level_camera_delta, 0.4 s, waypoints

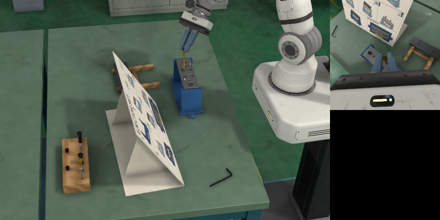R 83 1140 1649, -41 74 -53, -79 0 62, 13. Base. Camera 2195, 1 66 75, 100 -1 0

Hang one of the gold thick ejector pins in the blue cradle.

R498529503500500500487 B500500500
